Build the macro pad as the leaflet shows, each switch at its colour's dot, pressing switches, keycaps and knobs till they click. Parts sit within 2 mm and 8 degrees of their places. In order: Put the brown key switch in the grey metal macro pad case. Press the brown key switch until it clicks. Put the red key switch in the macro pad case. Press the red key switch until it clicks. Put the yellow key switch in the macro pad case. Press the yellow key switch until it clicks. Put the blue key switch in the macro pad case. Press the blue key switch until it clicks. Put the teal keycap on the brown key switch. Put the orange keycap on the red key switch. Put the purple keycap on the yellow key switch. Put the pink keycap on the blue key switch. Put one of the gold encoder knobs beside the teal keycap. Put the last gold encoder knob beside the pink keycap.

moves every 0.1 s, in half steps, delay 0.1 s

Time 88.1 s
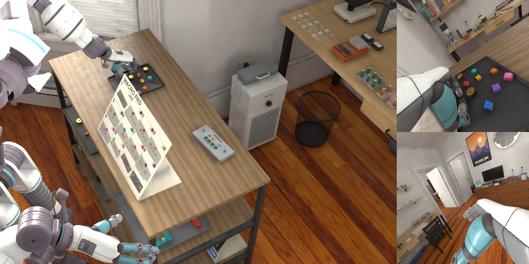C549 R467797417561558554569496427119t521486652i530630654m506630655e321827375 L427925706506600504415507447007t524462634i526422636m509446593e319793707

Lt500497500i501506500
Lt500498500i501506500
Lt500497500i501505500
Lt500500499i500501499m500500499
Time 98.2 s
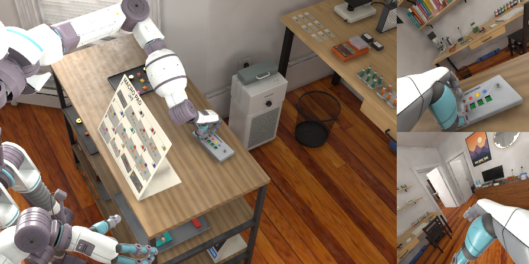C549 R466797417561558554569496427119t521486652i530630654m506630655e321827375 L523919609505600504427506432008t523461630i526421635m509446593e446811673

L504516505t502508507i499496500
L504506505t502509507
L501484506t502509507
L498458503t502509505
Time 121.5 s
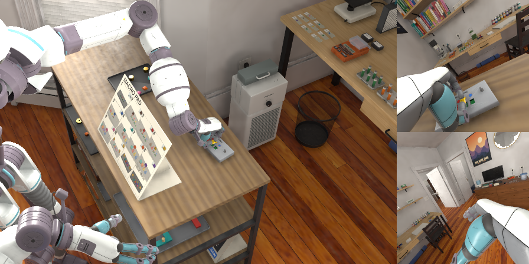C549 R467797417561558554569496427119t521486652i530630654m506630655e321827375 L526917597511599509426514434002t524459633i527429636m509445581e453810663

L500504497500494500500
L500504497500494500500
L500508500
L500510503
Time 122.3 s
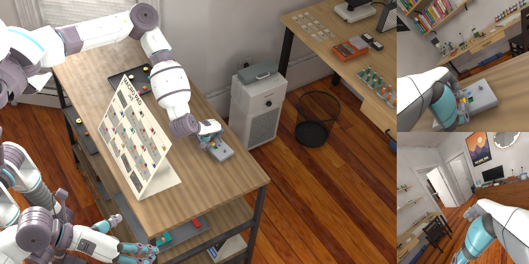C549 R467797417561558554569496427119t521486652i530630654m506630655e321827375 L526920598510599510429514432002t524459633i527429636m509445581e454812661

hold
hold
hold
hold
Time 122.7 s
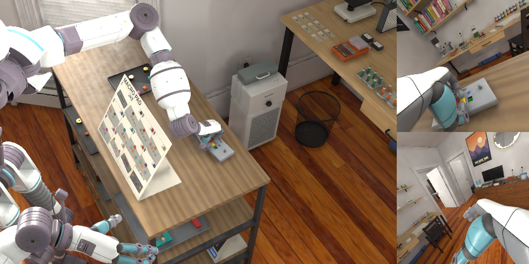C549 R467797417561558554569496427119t521486652i530630654m506630655e321827375 L526920597510599510428514432002t524459633i527429636m509445581e455812661

hold
L502502501
L502498501
L500496503
L501498506
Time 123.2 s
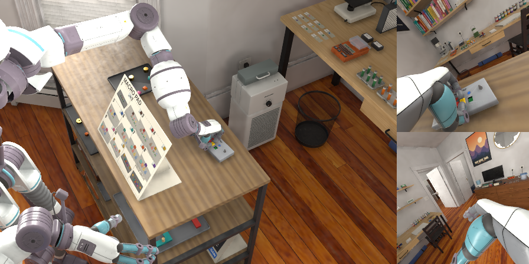C549 R467797417561558554569496427119t521486652i530630654m506630655e321827375 L526920597510599510428514432002t524459633i527429636m509445581e455812661

hold
hold
L500504503
hold
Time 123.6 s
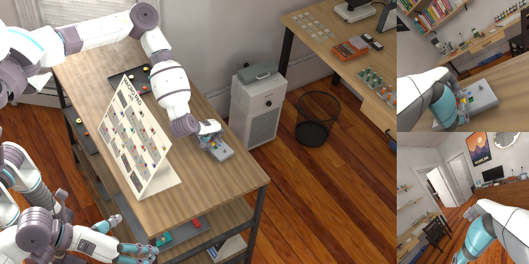C549 R467797417561558554569496427119t521486652i530630654m506630655e321827375 L526920598510599510428514432002t524460634i528430635m509445581e454812661

L500508503
L500512503
hold
hold
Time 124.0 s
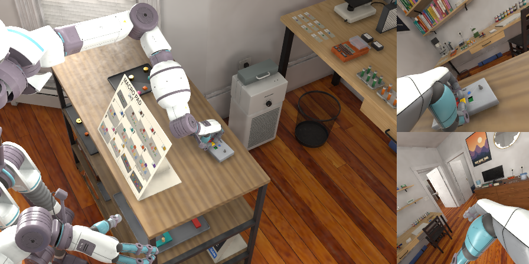C549 R467797417561558554569496427119t521486652i530630654m506630655e321827375 L526920598510599510428514432002t524459633i528429635m509445581e454812661

hold
hold
hold
L501504506
L501498506
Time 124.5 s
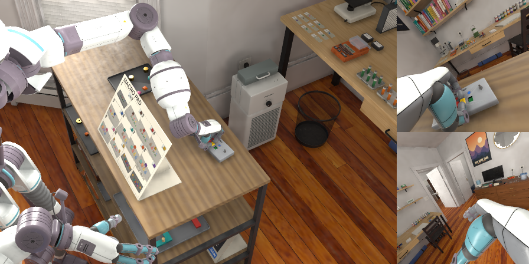C549 R467797417561558554569496427119t521486652i530630654m506630655e321827375 L526920598510599509428514432002t524459633i528429635m509445581e454812661

L502498507
L502498507
hold
L501502506
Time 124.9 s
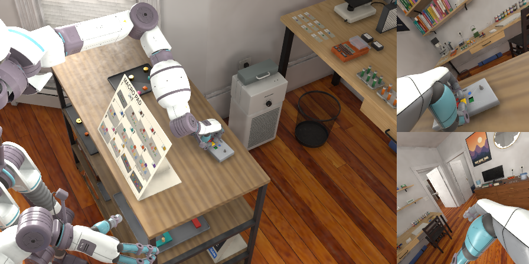C549 R467797417561558554569496427119t521486652i530630654m506630655e321827375 L526920598510599510428514432002t524460634i528430635m509445581e454812662

hold
L499506504
L499510504
L500512503
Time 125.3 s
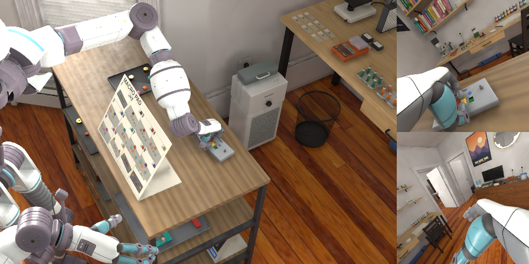C549 R467797417561558554569496427119t521486652i530630654m506630655e321827375 L526920598510599510428514432002t524460633i528430635m509445581e454812662

L501512506
L501512506
hold
hold
hold
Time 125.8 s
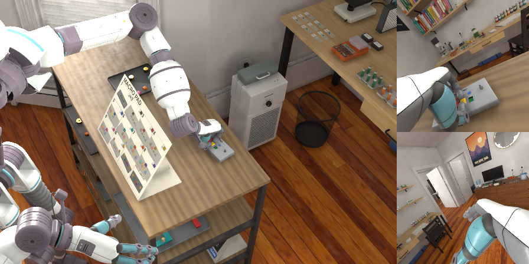C549 R467797417561558554569496427119t521486652i530630654m506630655e321827375 L526920598510599509428514432002t524460633i528430635m509445581e454812662

Lt501498500i500502499
Lt500500501i500501500
Lt500501500i500499500
hold
Lt500502501i500498500
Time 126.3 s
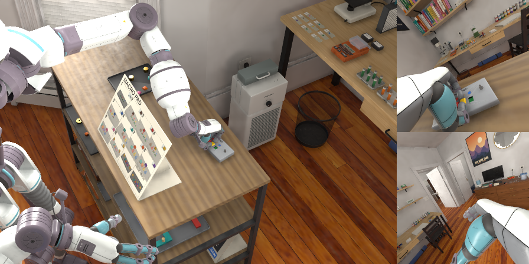C549 R467797417561558554569496427119t521486652i530630654m506630655e321827375 L526921598510599509428514432003t524460632i528429635m509445581e454812662

Lt500502501i500498500
Lt500506502i500495500
Lt500507502
Lt500507502
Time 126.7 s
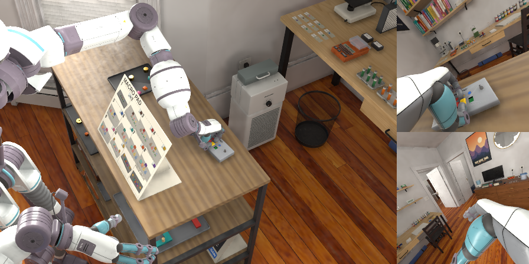C549 R467797417561558554569496427119t521486652i530630654m506630655e321827375 L527921599510599509428514432007t524462631i528425635m509445581e454812662

L499508502t500506502
Lt499506502
hold
L497498500500500500500
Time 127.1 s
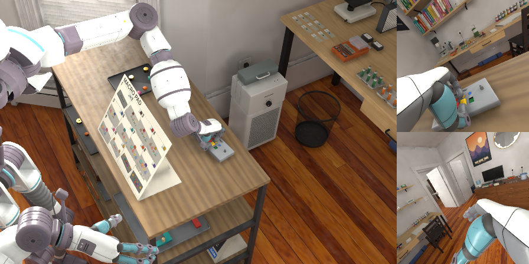C549 R467797417561558554569496427119t521486652i530630654m506630655e321827375 L527921599510599509428514431010t524465631i527424635m509445581e454812662

L499484502499500502500e498486506
L500476503498500503500
L505476504495500504500t500498501i499498500m500500504
L508488506495500506500t501495500i499497500m500500507
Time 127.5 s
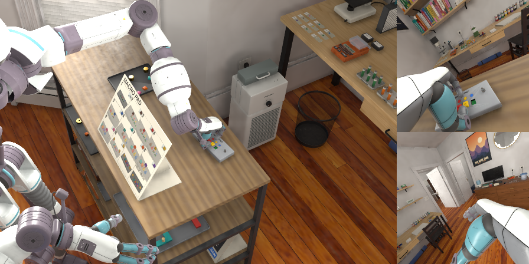C549 R467797417561558554569496427119t521486652i530630654m506630655e321827375 L527918599509599508428512431014t523469633i528424635m509445581e453810663

L513496510495500506500t501494500m500500508
L516500509m500500506
L511502508t500498500m500500504
L506506505
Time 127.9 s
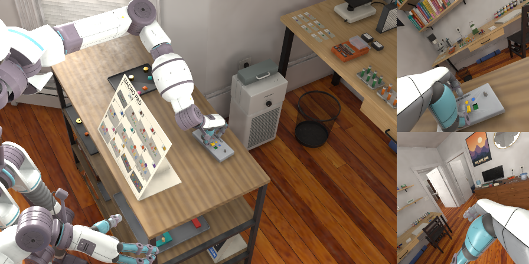C549 R467797417561558554569496427119t521486652i530630654m506630655e321827375 L529916601505600505428507431010t524463633i527421635m509446591e452809665

L502510504m500500502
L500516500
L500520500
L500522500
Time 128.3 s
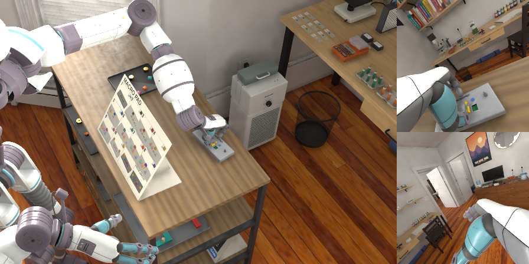C549 R467797417561558554569496427119t521486652i530630654m506630655e321827375 L530918601505600505428507431008t524462632i527421635m509446593e452810665

L499526502
L500526503t501502503
L502524504t501503504
Lt501504505
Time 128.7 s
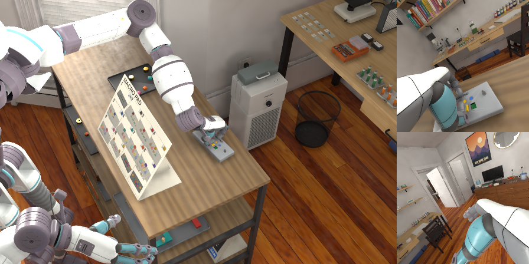C549 R466797417561558554569496427119t521486652i530630654m506630655e321827375 L529919600505600504428507431006t523460630i527421635m509446593e452811664

Lt501505505
Lt502506506
L504516505t502511507i499497500
L502504504t502512508e502494497
L501484506t502512507i499497500e498484503
L498456503t501512506e492478511
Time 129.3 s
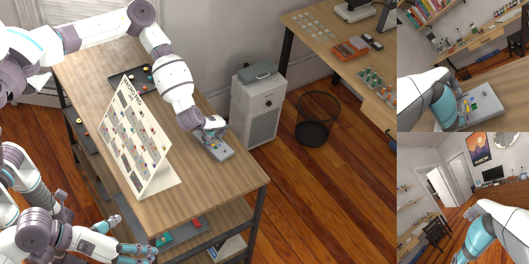C549 R467797417561558554569496427119t521486652i530630654m506630655e321827375 L530918601505600504428506431010t524463632i526418635m509446593e452810665

L484436515498498499500t500505502e475474534
L461432536493494500500t499496497e452472561
L439452562484492498500t499494496e422484584
L434470578474490498500t499495497e394492603
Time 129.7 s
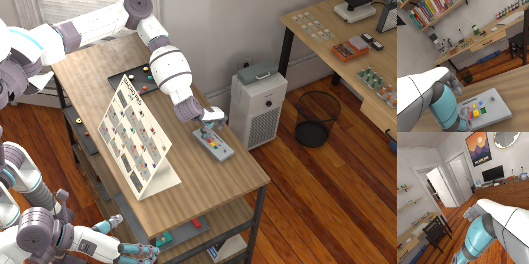C549 R467797417561558554569496427119t521486652i530630654m506630655e321827375 L526907604505600502429505430020t525472636i526417635m509446593e447805672

L435484584467490498500e378494604
L434498578464490495500e376494592
L438498573462488494500e371498583
L436498572462488494500
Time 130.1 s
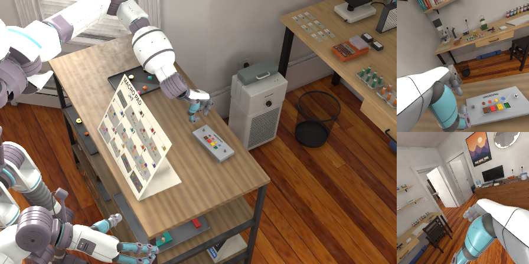C549 R467797418561558554569496428119t521486652i530630654m506630655e321827375 L512903620509598481435491425015t524467634i526417635m509446593e423804693

L431500579468486493500
L425502584470484493500
L419504585479482494500
L418504583490480497500
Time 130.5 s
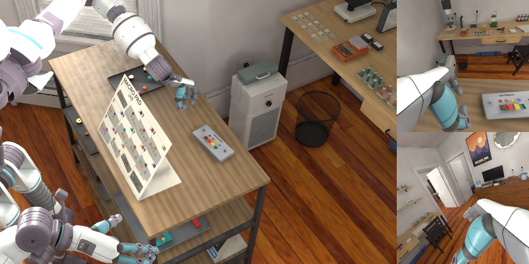C549 R467797417561558554569496427119t521486652i530630654m506630655e321827375 L498902635517590460442476422015t524467634i526417635m509446593e394803707

L419504579497480500500e389496522
L418504576500480500500e392500514
L418504573502480501500e396498510
L413508573502478501500
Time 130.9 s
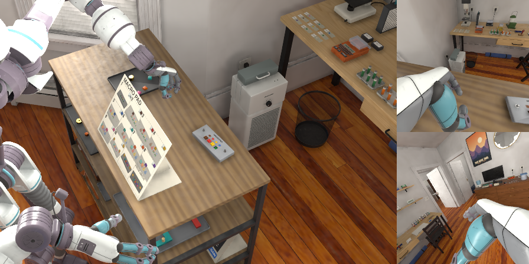C549 R467797417561558554569496427119t521486652i530630654m506630655e321827375 L481903652525588459453473416015t524467634i526417635m509446593e369802712

L413506570505480504500
L411508569511480506500
L415506561517480510500e442488494
L419508552524482518500e467488498
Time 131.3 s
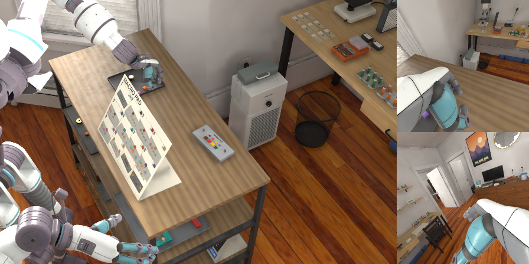C549 R467797417561558554569496427119t521486652i530630654m506630655e321827375 L463904667529590466467476409015t524467634i526417635m509446593e348800712

L425508544529484522500e493488500
L429512539529484524500e512486501
L428516536528486526500e522488501
L422520531528486526500e526488502
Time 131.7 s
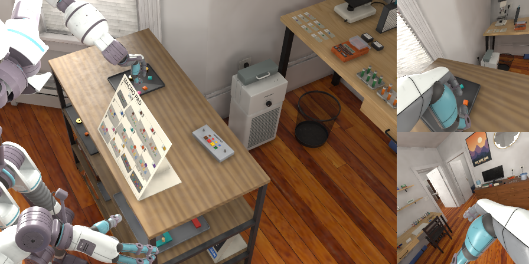C549 R467797417561558554569496427119t521486652i530630654m506630655e321827375 L446906678520597487481490402015t524467634i526417635m509446593e344797712

L421528526525488524500e529492502
L421542519519490522500e530496503
L437548511511492516500
L462546504507494508500
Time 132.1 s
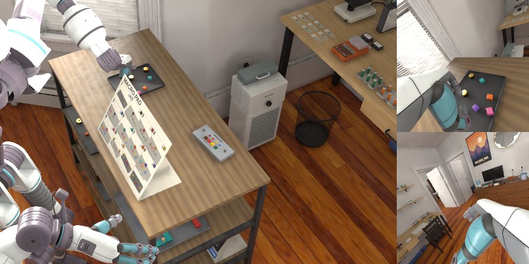C549 R467797417561558554569496427119t521486652i530630654m506630655e321827375 L428911685504600504490504401015t524467634i526417635m509446593e347795712

L484538501
L496524499
L498512499
hold
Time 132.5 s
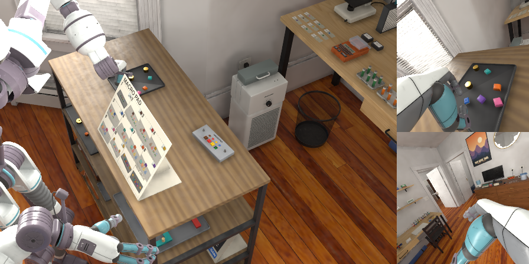C549 R467797417561558554569496427119t521486652i530630654m506630655e321827375 L423919686501600507493507401015t524467634i526417635m509446593e353796713

L500500500
hold
hold
hold
L503502510t500499500i500503500
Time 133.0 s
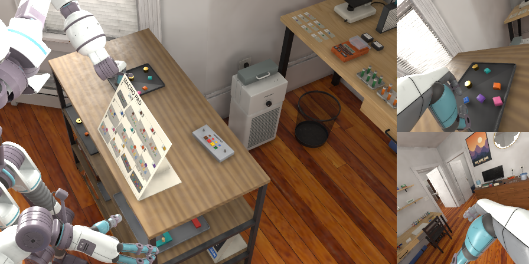C549 R467797417561558554569496427119t521486652i530630654m506630655e321827375 L423920685501600507493507401015t524467634i526417635m509446593e354796713

L505504516499498502500t500497500
L506514519t500500499i500501500
L505524514t500498499i500502499m500500497
L502524507t500499500i500503500m499500500
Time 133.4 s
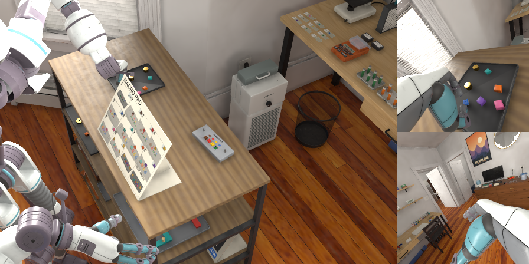C549 R467797417561558554569496427119t521486652i530630654m506630655e321827375 L424921688500600507494507400012t524465633i526419635m509446593e354796713

L503518502t500497500i501505500
L500508500t500496500
Li501505500
Lt500497500i500504500
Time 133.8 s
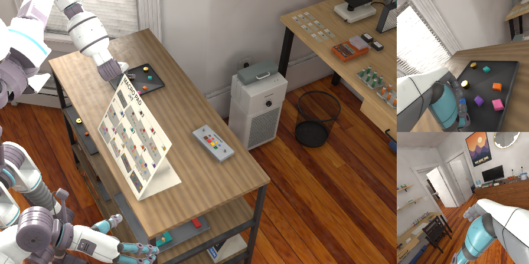C549 R467797417561558554569496427119t521486652i530630654m506630655e321827375 L425925689500600507493507400008t524463633i527423635m508446593e357797713

L500500500t500497500i500505500
Lt500497500i500505500
Lt500501500i500501500
Lt500499499i500501499m501500499
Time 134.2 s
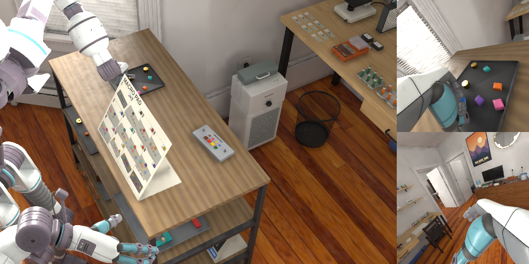C549 R467797417561558554569496427119t521486652i530630654m506630655e321827375 L424925689500600507493507400002t524459633i527429636m508446593e357797713

Lt500497498i500502498m501501496
hold
Lt501496499i501503499m500500496
Lm500500496
Lm500500496
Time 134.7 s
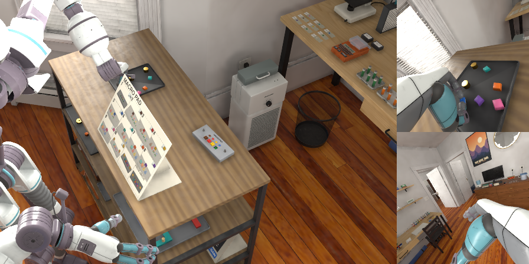C549 R467797417561558554569496427119t521486652i530630654m506630655e321827375 L424925689500600507493507400001t524459632i527429635m509447589e357797713

Li500504499m500500496
Lt500497499m500500496
hold
Lm500499498
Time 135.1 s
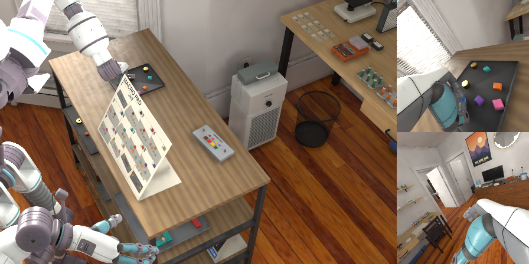C549 R467797417561558554569496427119t521486652i530630654m506630655e321827375 L424925689500600507493507400001t525459633i527429635m509446584e357797713

hold
L500500500
L500490500e486502499
L500476500e476498499
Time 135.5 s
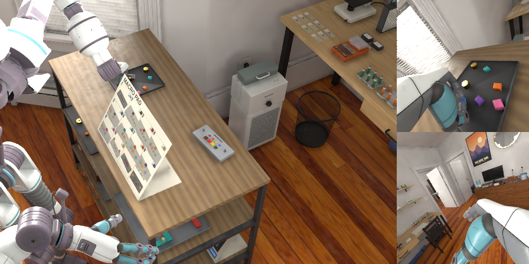C549 R467797417561558554569496427119t521486652i530630654m506630655e321827375 L424924689500600507493507400001t524459633i527429636m509445581e357797713

L508456499e468494499
L522442497500502497500e467492498
L549442491496504495500e478498499
L573450482491508488500e490504500
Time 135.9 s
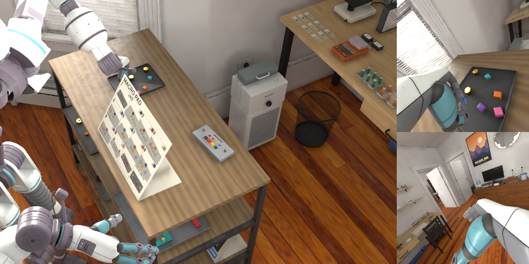C549 R467797417561558554569496427119t521486652i530630654m506630655e321827375 L427915688501600506493506400001t524459633i527429636m509445581e351795712

L586462475483512482500e490506500
L584474471477512478500e486508499
L577484467474512475500e483510500
L572486464474514475500e483512500
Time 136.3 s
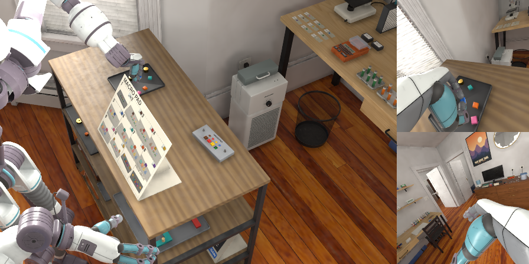C549 R467798417561558554569496427119t521486652i530630654m506630655e321827375 L443908683512599495486497401001t524459633i527429636m509445581e349797712

L570490463472516477500e490514500
L573492459471516478500e500514500
L580492450474516481500e522514501
L583496442478518486500e546514502
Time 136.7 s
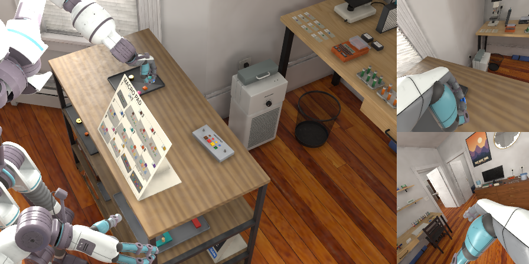C549 R467797417561558554569496427119t521486652i530630654m506630655e321827375 L461905673527592471473479406001t524459633i527429636m509445581e348799712

L586494435486520492500e569512501
L586492432494520495500e588508499
L582496427497520498500e599506494
L583496425498520499500e599508491
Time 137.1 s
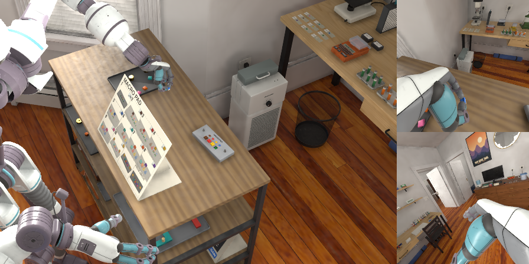C549 R467797417561558554569496427119t521486652i530630654m506630655e321827375 L477904660526588461460473412001t524459633i527429636m509445581e362802713

L579498424498520499500e598510486
L577496423498520499500
L574498421500520500500
L574496418503518500500
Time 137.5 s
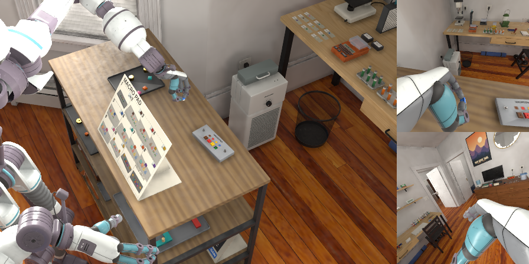C549 R467797417561558554569496427119t521486652i530630654m506630655e321827375 L496903642519588456446472421001t524459633i527429636m509445581e383803710

L572496414512518501500
L569498411519518504500
L565500413526516505500
L558502419532512504500e628496428
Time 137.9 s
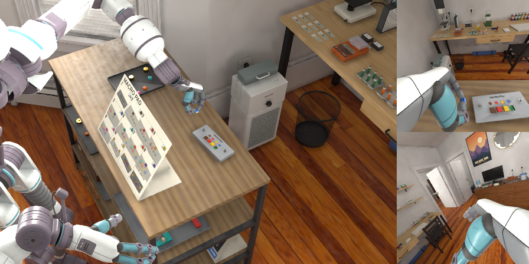C549 R467797417561558554569496427119t521486652i530630654m506630655e321827375 L509903626513591460437477426001t524459633i527429636m509445581e407804702

L551504421536510505500e624496420
L549502421536510505500e621496411
L547512417536510505500
L548520416536510502500
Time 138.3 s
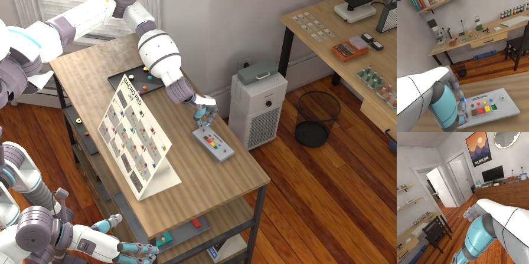C549 R467797417561558554569496427119t521486652i530630654m506630655e321827375 L521904609506599486431494428001t524459633i527429636m509445581e433803685

L543530419529508502500
L534544431520508500500
L518550459510506500500e545518436
L508542483t500498500i501504497
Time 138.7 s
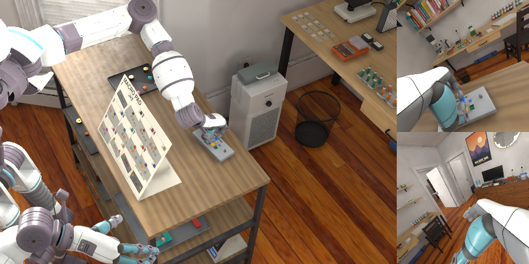C549 R467798417561558554569496427119t521486652i530630654m506630655e321827375 L529912594505600504426506433001t524459633i527429636m509445581e453806664

L501526498501500498500
L496520502
L500508500
hold
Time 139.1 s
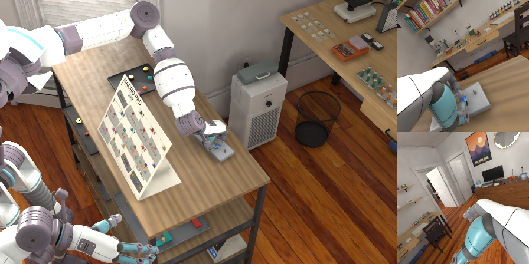C549 R467797417561558554569496427119t521486652i530630654m506630655e321827375 L530917593505600505426507433002t524459634i527430635m509445581e456809659

hold
hold
hold
L499502502500498500500
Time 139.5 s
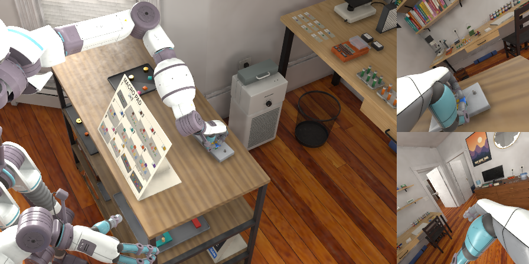C549 R467797417561558554569496427119t521486652i530630654m506630655e321827375 L530917593505600505426507433002t524459634i527430635m509445581e456809659

L500504500500496500500
L498504499500494500500
L498504499
L500508500500498500500
